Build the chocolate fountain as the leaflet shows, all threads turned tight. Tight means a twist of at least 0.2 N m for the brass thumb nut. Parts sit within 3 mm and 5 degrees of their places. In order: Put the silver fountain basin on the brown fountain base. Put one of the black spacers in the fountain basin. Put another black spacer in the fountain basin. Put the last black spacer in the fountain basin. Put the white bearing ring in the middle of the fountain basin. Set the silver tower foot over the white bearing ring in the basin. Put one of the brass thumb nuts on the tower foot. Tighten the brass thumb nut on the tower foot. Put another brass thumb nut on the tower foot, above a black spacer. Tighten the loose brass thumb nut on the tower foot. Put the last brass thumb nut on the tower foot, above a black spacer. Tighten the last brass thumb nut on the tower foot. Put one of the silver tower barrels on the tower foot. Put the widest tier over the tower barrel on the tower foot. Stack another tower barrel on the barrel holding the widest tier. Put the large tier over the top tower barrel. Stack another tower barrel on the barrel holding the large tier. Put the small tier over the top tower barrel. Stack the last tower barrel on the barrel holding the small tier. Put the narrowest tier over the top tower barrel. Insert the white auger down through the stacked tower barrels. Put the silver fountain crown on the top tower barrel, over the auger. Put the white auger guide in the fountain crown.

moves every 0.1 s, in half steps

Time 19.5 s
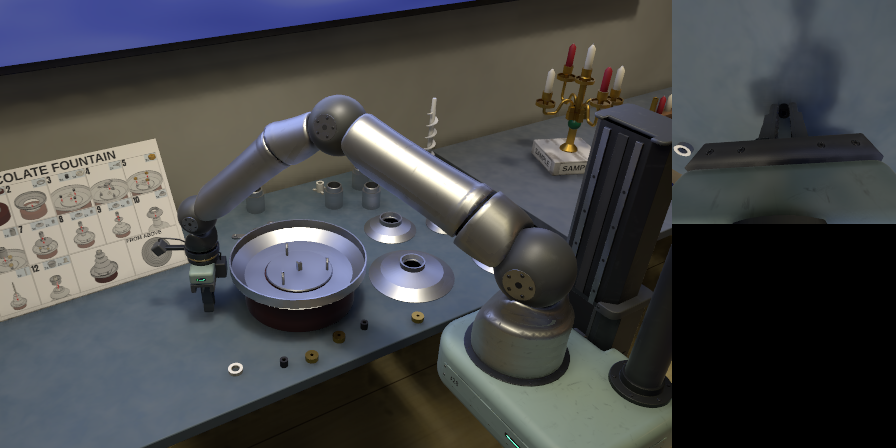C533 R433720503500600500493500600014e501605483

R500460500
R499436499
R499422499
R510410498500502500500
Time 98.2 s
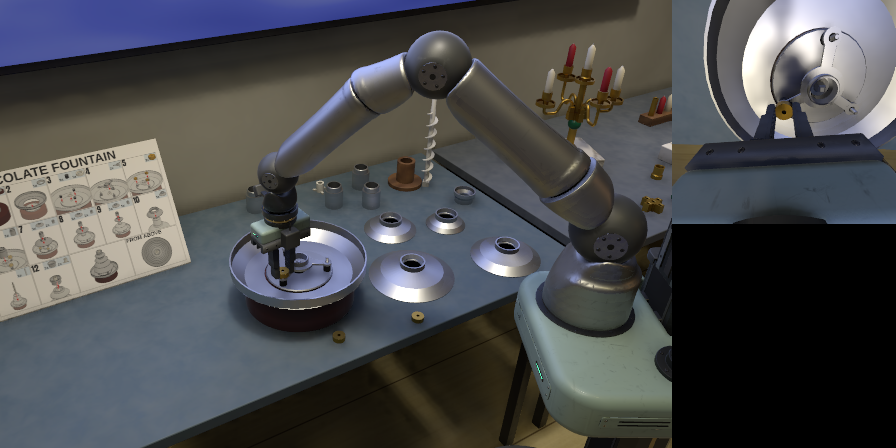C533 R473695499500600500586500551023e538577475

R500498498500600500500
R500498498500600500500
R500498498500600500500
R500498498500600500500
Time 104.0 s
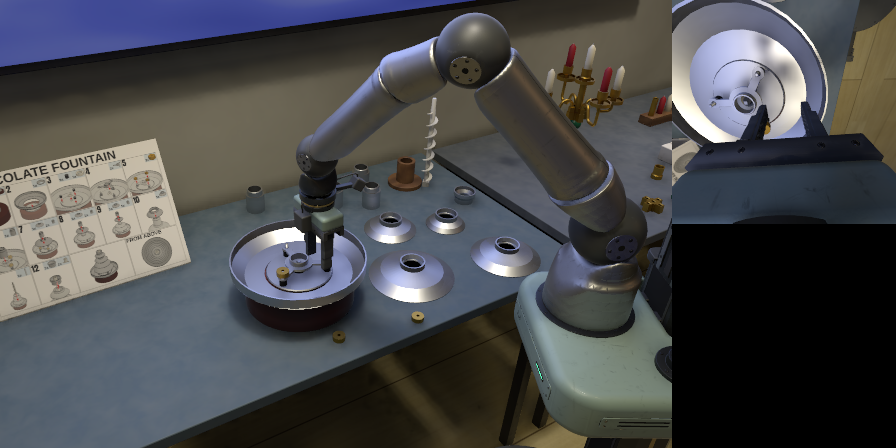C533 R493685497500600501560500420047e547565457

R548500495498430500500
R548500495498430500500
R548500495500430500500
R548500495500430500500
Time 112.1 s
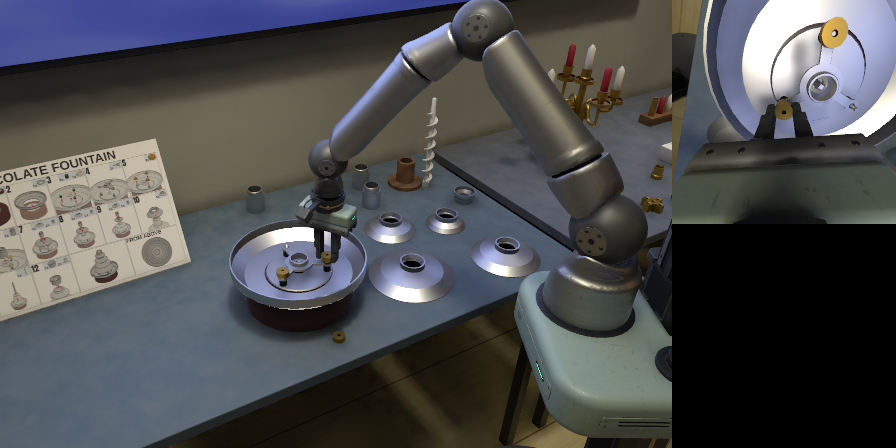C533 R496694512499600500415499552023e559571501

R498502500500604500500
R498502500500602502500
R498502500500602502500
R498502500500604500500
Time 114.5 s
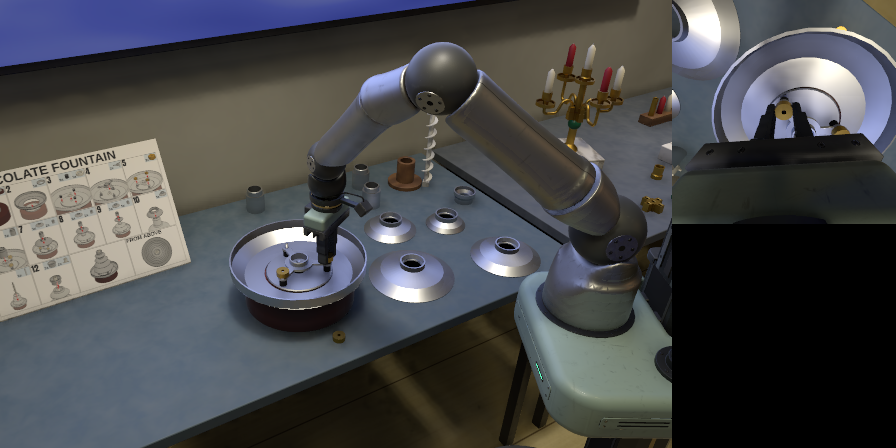C533 R496694512500600500451500413023e536577456

R500500500502558500500e487516473
R500500500500520500500
hold
hold
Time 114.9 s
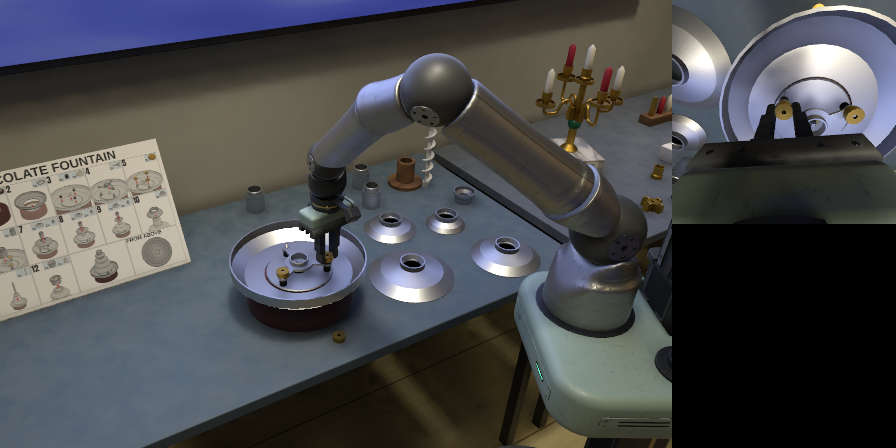C533 R496694512500600500423500436023e534579453

R500500500500500500515
hold
hold
hold
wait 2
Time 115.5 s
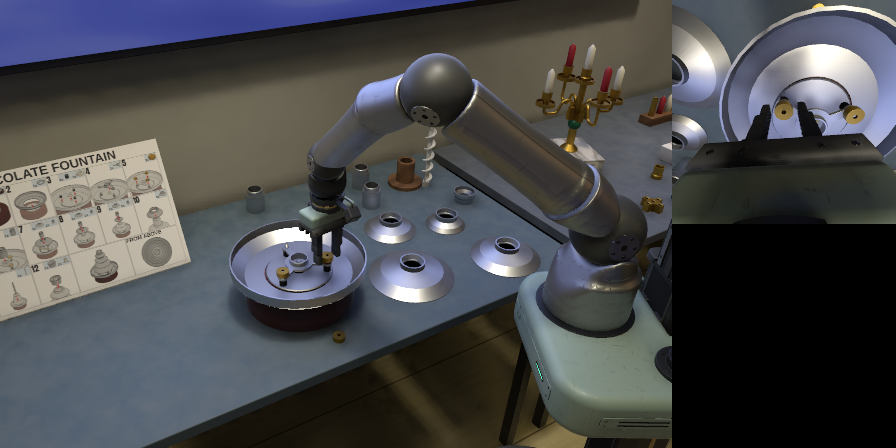C533 R496694512500600500423500436038e534579453

R500500500500452500500
R500500500500406500500
R500500500500394500500
R500500498500394500500
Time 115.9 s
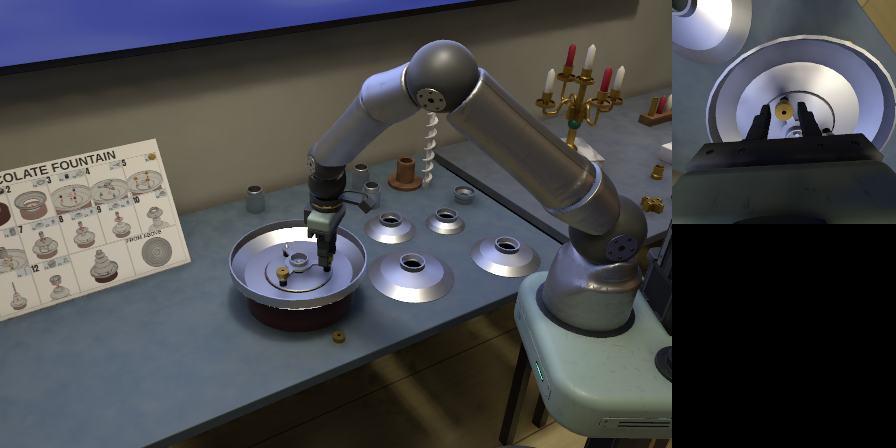C533 R496694512500600500478500402038e537576458

R500500500500392500500
R500500500500392500500
R500500500500394500500
R500500500500392500500
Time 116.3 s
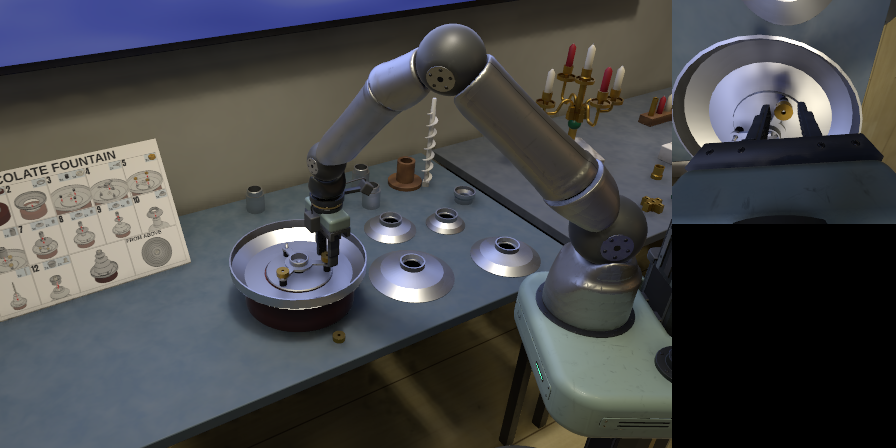C533 R496695512500600501558500418038e541572465

R500500502500392500500
R500498500500394500500
R500500500500394500500
R500500500500392498500
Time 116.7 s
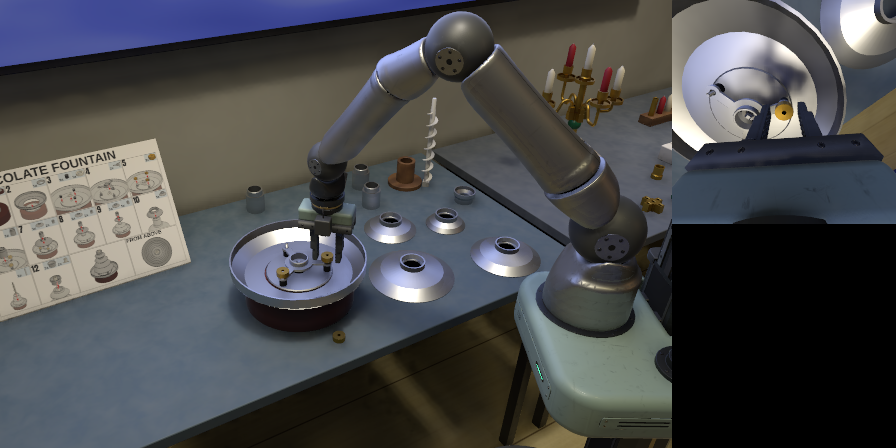C533 R496695512500600501599500487038e545570473

R500500500500392498500
R500500500500392500500
R500500500500394500500
R500500500500394500500
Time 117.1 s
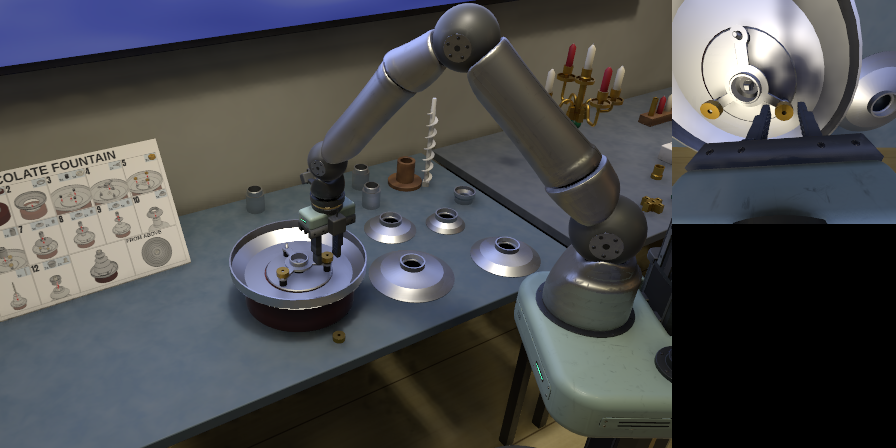C533 R496694512499600501576500565038e548568481

R500500500500392500500
R502500500500392498500
R500500500500392498500
R500500500500394500500
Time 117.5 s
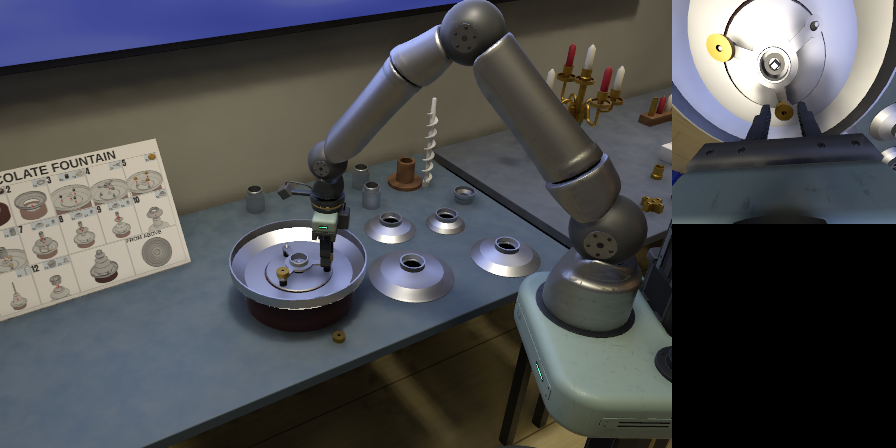C533 R496694512499600501503499600038e552568488

R500500500500394500500
R500500498500392498500
R500500500500392498500e520510545
R500500500500394500500
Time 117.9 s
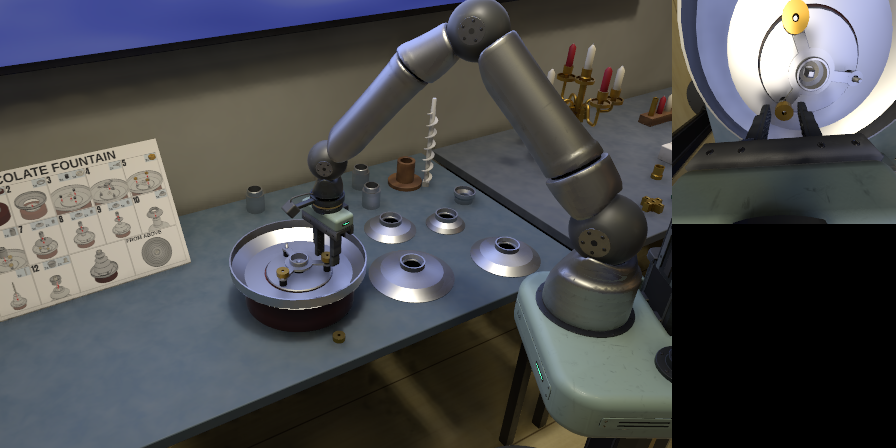C533 R496694512500600501435499576038e557570497

R500500500500394500500
R500502498500392500500
R500502502500394500500
R500500500500394500500
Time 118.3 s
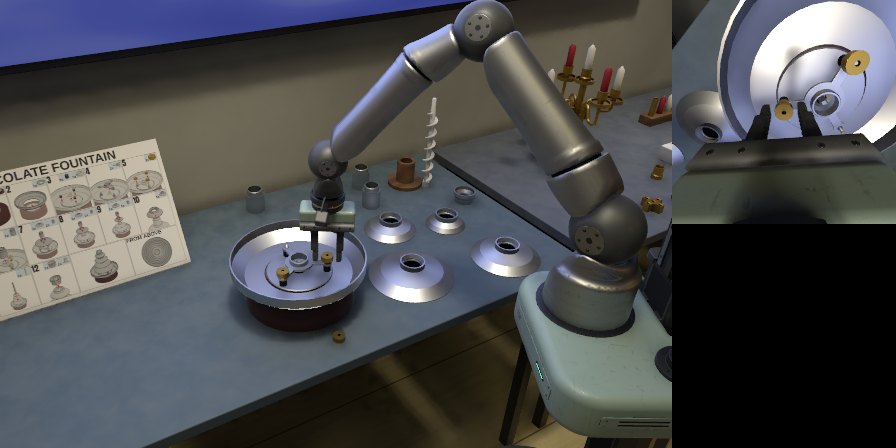C533 R496694512499600500400499494038e561572506

R500500500500394500500
R502500500500392498500
R500500500500392498500
R498500500500394500500
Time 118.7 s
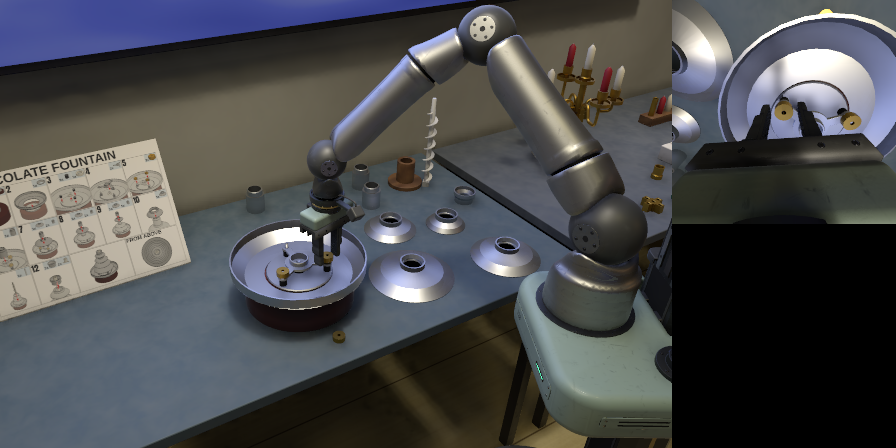C533 R496694512500600500437500422038e564577513

R500500500500392500500
R500500500500400500500
R500500500500440500500
R500500500500480500500
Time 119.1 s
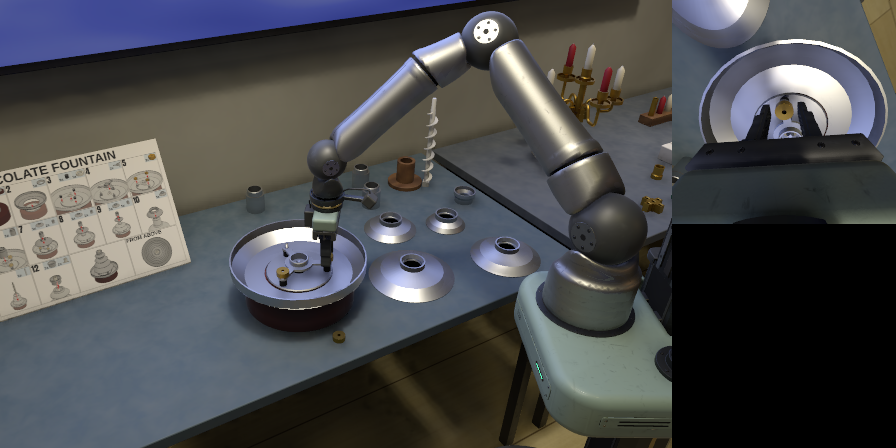C533 R496694512500600501490501400038e567581519

hold
hold
R500500500498500500474
hold
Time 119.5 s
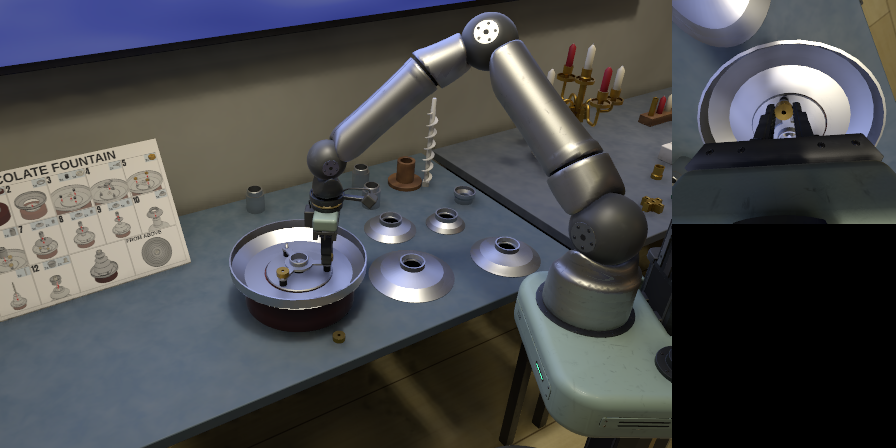C533 R496694512500600500491500400023e568581520

hold
hold
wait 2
R500500500500544500500
R500500500500588500500
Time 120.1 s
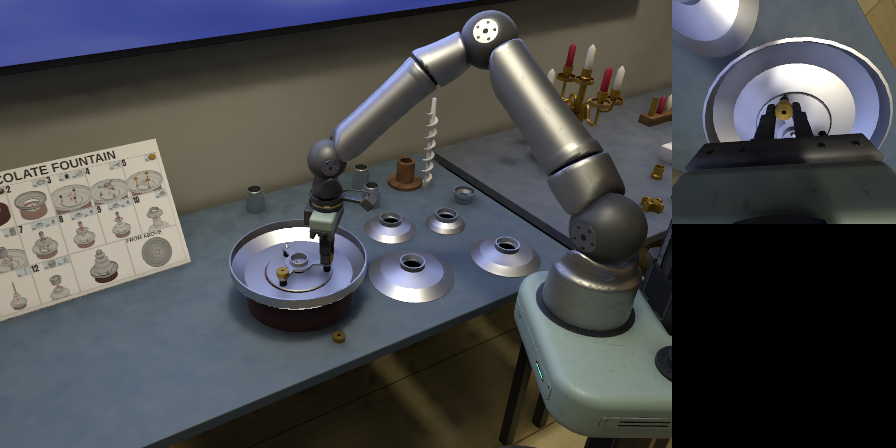C533 R496694512500600500478500403023e567580518

R500500500500602500500e487480471
R500500500500602500500
R500500500500604500500
R500500500500602500500
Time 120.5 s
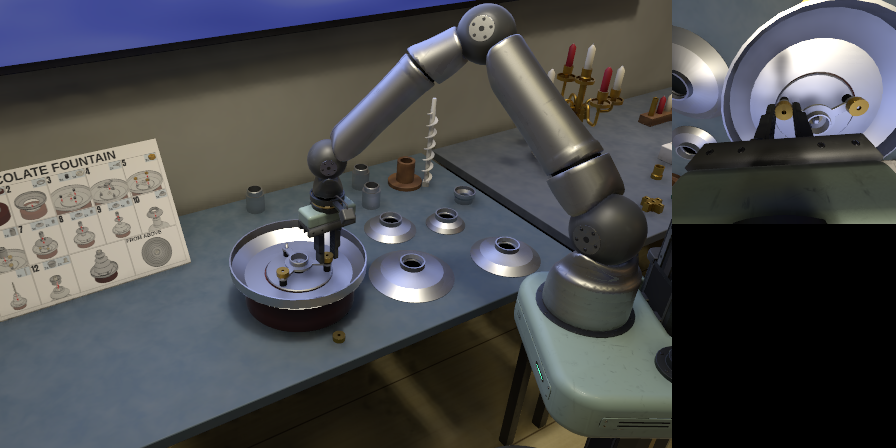C533 R496694512500600500415500448023e564575511

R500500500500602500500
R500500500500602500500
R500500500500602500500
R500500500500602502500
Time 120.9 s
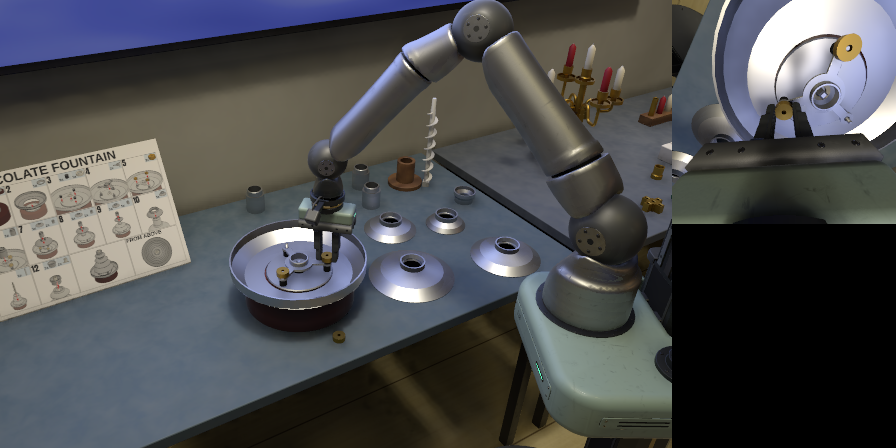C533 R496694512500600500403500524023e560572503

R500500500500602500500
R500500500500602500500
R500500500502602500500
R500500500500602500500
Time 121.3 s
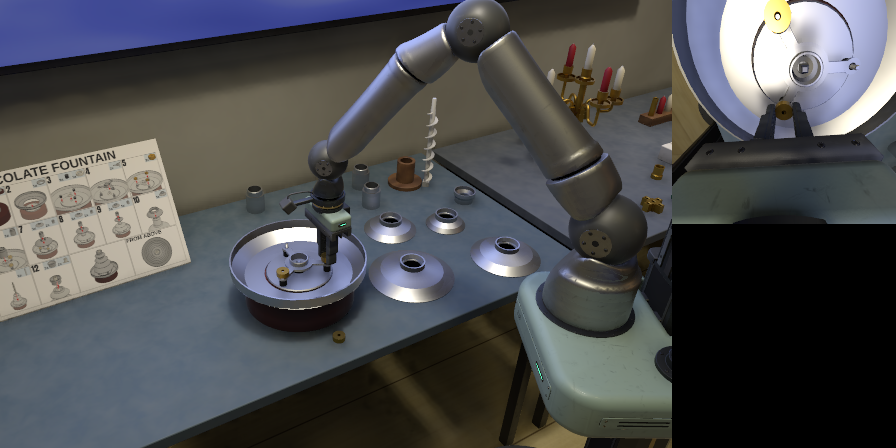C533 R496694512499600500457500590023e556569495

R500500500500602500500
R500500500500602500500
R500500500500602500500
R500500500500602500500
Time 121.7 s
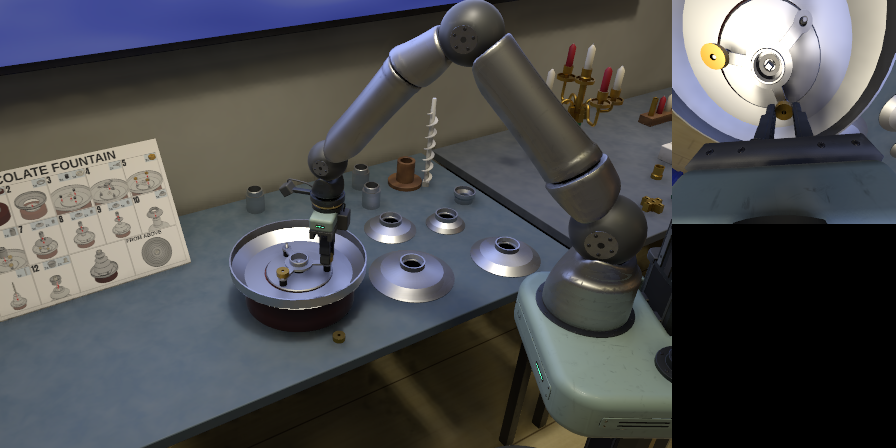C533 R496694512500600500534500594023e552568488

R500500500500602500500e485498473
R500500500500602500500
R500500500500602500500
R500500500502602500500
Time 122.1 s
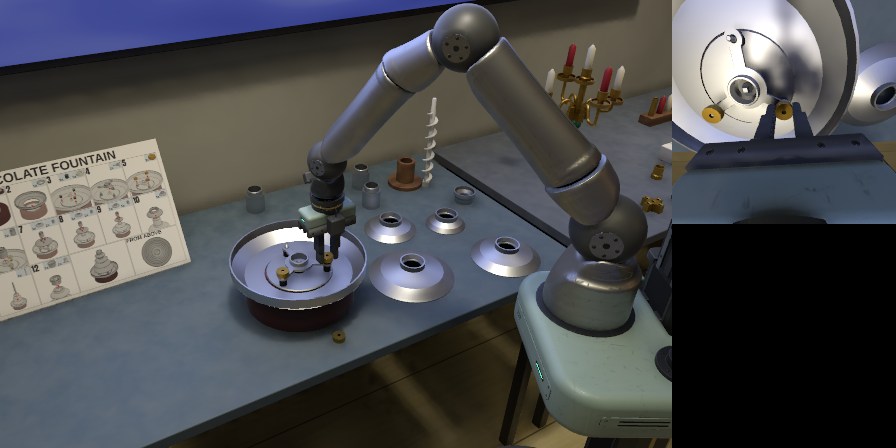C533 R496694512500600501591500542023e548568481

R500500500502602500500
R500500500500602500500
R500500500500602502500
R500500500500602500500
